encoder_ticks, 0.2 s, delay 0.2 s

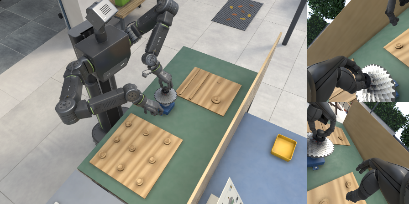R joints 101 47 -91 112 -98 60 -151, 513 -91 212, 0 0 -100, 76 65 0, 60, tips 12 3 105, 20 76 105, 5 76 105, -8 34 55, -18 33 50. L joints 140 22 -132 131 79 -64 120, 439 95 192, 1 1 -100, -96 -29 -1, 17, tips 13 -24 104, 21 -53 105, 5 -55 105, -8 -34 49, -18 -34 44. Torso joints 717. Base. Camera 1067 -626 1259, -45 44 -78, 74 67 -4
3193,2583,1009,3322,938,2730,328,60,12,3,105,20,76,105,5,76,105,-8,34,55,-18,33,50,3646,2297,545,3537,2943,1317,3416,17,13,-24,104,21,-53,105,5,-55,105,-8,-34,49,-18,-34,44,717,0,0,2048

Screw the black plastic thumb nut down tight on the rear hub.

3194,2585,1009,3323,938,2731,328,59,13,4,105,20,76,105,5,76,105,-8,34,55,-18,33,49,3536,2593,603,3536,2943,1590,2590,2,13,-35,101,19,-47,104,5,-50,103,-8,-35,48,-18,-34,44,716,0,0,2048
